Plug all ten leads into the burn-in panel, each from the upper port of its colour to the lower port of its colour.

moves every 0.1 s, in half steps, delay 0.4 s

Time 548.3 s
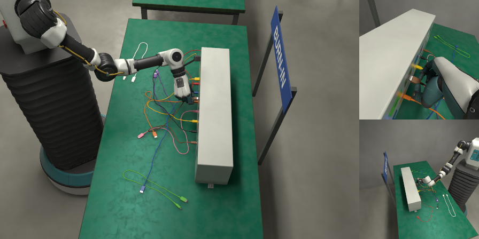C555 R521806493544590498495500400004t519532607i518557609m507545563r490543556l478542551e423763501

Rt501513492i504481486
Rt501511493i504483488
Rt500506496i503487492m500500499r500501499l501501499
R494496502
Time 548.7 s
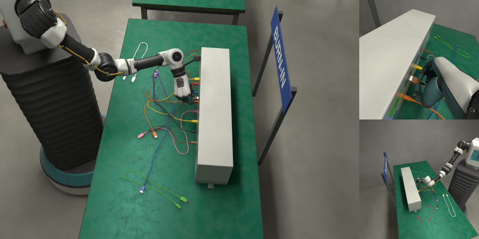C555 R521806493544590498495500400004t518532607i519557609m507545563r490543556l478542551e423763501

Rl501500500
R494494502
hold
R499494503
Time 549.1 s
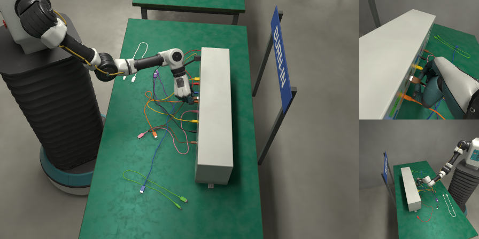C555 R522806493544590498495500400004t518532607i518556609m507545562r490543555l478542551e423763501

hold
R501496502
R500496500
hold
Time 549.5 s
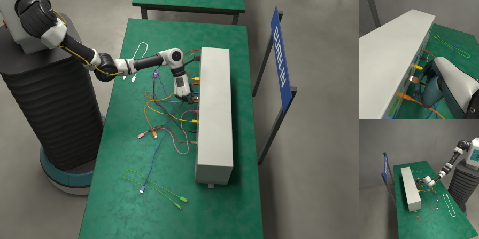C555 R521806493544590498495500400004t518532607i518556609m507545562r490544555l478542551e423763501

hold
hold
hold
hold
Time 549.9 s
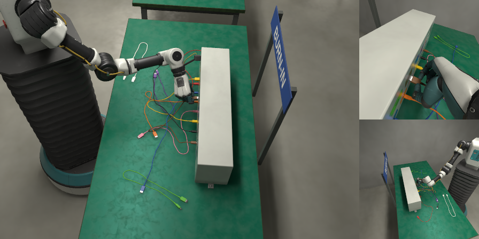C555 R522806493544590498495500400004t518532607i518556609m507545562r490544555l478542551e423762502

hold
hold
R498496501504504500500
R499496503508506499500
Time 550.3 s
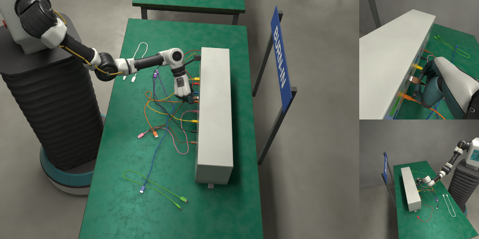C555 R522806493544590498495500400004t518532607i518557609m507545562r490544555l478542551e423762502

R499496503496508500500
R499496503484508502500t500508495i503485490m500500501r500500501
R499496503494502500500t501510494i504483489
R501496502510498498500t500506496i503487492
R500496500508498499500t500508495i503485490
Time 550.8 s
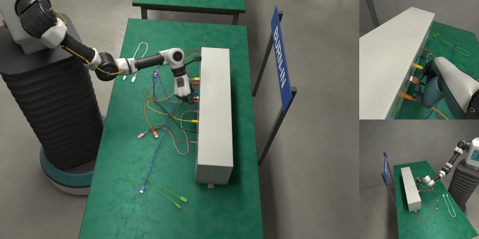C555 R522806494544590500493503400004t518532607i518557609m507545562r490544555l478542551e424762501

R497496499496500500500t501510494i504483489
R498496501t501512492i504482487
Rt501508495i503485491m500500499r500500499
Rt500506496i503487492
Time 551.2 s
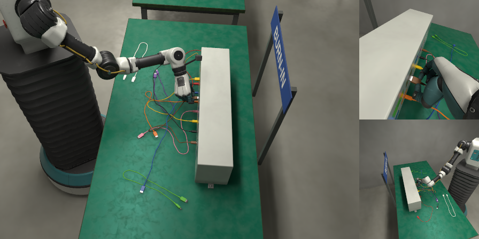C555 R522806494543590497491501400004t518532607i518557609m507545563r490543556l478542551e425761503

Rt501508495i503485490
Rt501510494i504483489m500500501
R498494501503500503500t500506496i503487492
R501492502510500509500t500508495i503485491
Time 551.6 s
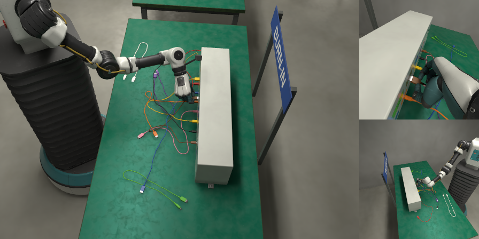C555 R522806493543590494491498400004t518532607i519556609m507545562r490543556l478542551e425761503

R501490502507502514500t500507495i503486491
R503490501494502517500t500508495i503485490
R503490501494500517500t501510494i503483489
R501490502509496518500t502512493i504481487
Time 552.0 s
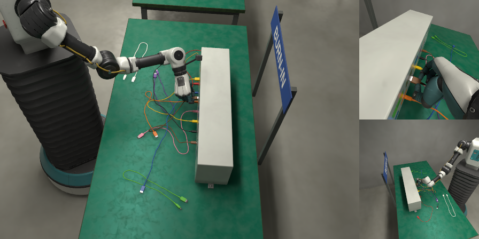C555 R522806494542591496491500400004t518532607i518556609m507545563r490543556l478542551e425761503

R503490501513498517500t502514491i504480485
R503490503497504516500t502516490i504478484
R501492504489506510500t502517489i505478483
R501494504496500501500
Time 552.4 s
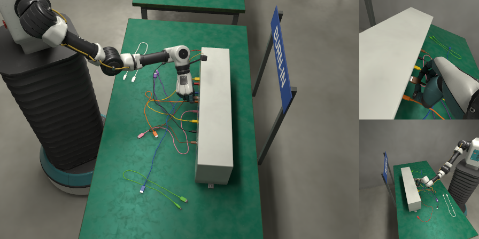C555 R522805493533594495490498401004t517532607i519557609m507545563r490543556l478542551e430757505

R501496502505496496500t503517490
hold
hold
hold
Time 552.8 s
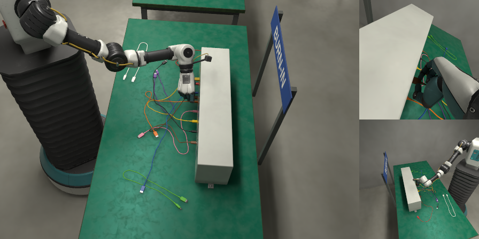C555 R522804493523597495489498401004t517532607i519557609m507545563r490543556l478542551e434752506

R501494504505498502500
R503492503507496506500
R503492503498502507500
R504494505489506504500
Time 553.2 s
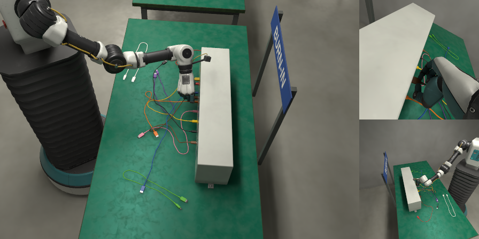C555 R522804493524597498490500400004t517532607i519556608m507545563r490543556l478542551e433754505

R504496505496504495500
R503498503508498486500
R503496501507496491500
R503494501498498501500
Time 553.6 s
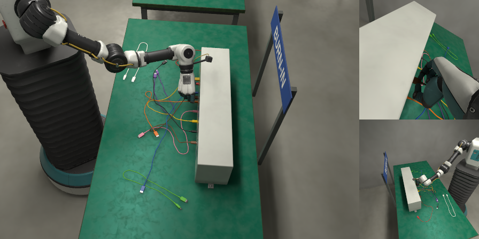C555 R522804494521598498490500401004t517532607i519556609m507545563r490543556l478542551e435753505

hold
hold
hold
R503494503503496501500
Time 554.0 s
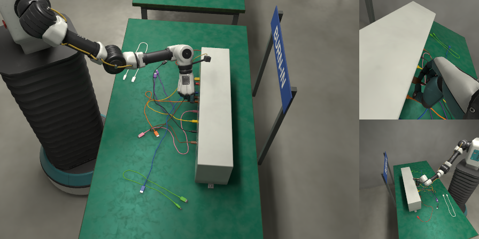C555 R522804494525597500490503401004t517532607i519556608m507545563r490543556l478542551e433754505

R505494502505496502500
R505494502499500503500
R506494504491506499500
R506494504494504496500
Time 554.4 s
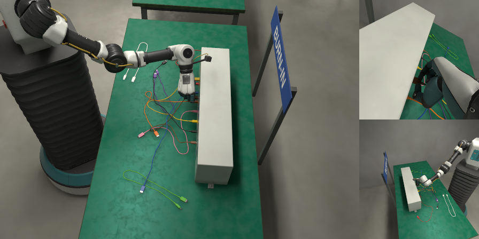C555 R522804494524597498490501401004t517532607i519556608m507545563r490543556l478542551e434753505

R506496504502498493500
hold
R505494502
hold
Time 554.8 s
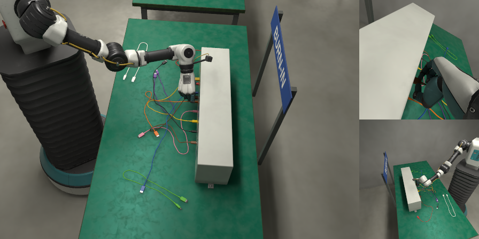C555 R522804494522597496489499401004t517532607i518557609m507545563r490543556l478542551e435752506

hold
R507494502503498501500
R508492504503496503500
R508492504499500503500
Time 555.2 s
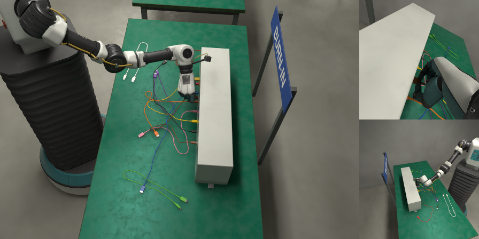C555 R522804493525597498490501400004t517532607i518557609m507545563r490543556l478542551e434753506

R508492505494506500500
R510494505499504496500t504517490i505478484
R510494505504498494500
hold
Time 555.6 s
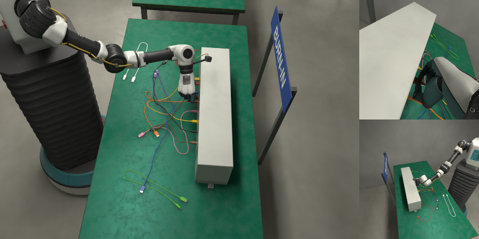C555 R522804493523597500491502400004t517532607i518557609m507545563r490543556l478542551e434753505

R510494503499498498500
hold
hold
R506492504
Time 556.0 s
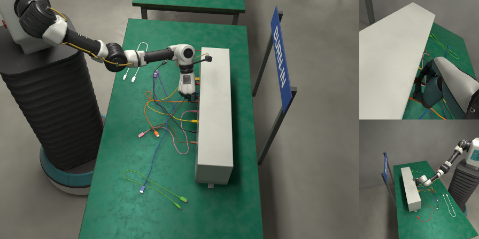C555 R523804494525597499489502401004t517532607i518557609m507545563r490543556l478542551e435752506

hold
hold
hold
hold
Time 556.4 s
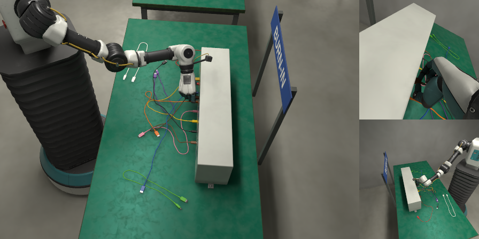C555 R523804494525597498490501401004t517532607i518557609m507545563r490543556l478542551e435752506

R508492504500498500500
R508492504500496500500
R510492503499500498500
R510492505497504499500
R510492505497502499500
R510490505499498498500
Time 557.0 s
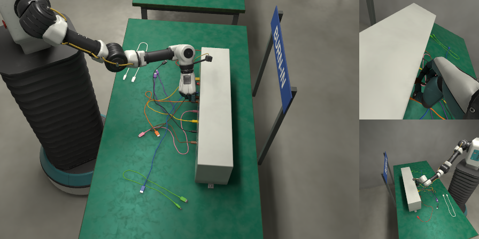C555 R523804494525597499490501401004t517532607i518557609m507545563r490543556l478542551e435752506

hold
hold
R505494502
R499494503
